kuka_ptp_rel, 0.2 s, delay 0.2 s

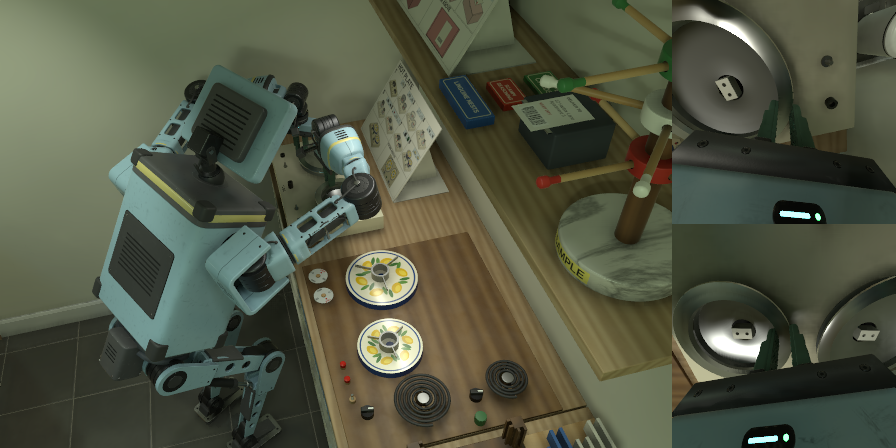R joints 138 16 -93 87 -78 90 -94, 535 -28 94, 1 2 -100, 27 96 2, 17. L joints 138 30 -97 85 -78 92 -96, 580 162 92, 0 0 -100, -50 87 0, 17. Torso joints 283. Base. Camera -440 -1219 1420, 45 55 -70, 73 -68 -6

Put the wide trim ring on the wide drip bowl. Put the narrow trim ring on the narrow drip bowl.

R: PTP_REL {A1 -0.82, A2 -0.09, A3 -0.80, A4 0.33, A5 -1.13, A6 -0.58, A7 0.23}
R: GRIP(0.1)
L: PTP_REL {A1 -0.86, A2 0.21, A3 -0.38, A4 1.05, A5 -1.14, A6 -1.08, A7 0.75}
L: GRIP(0.0)
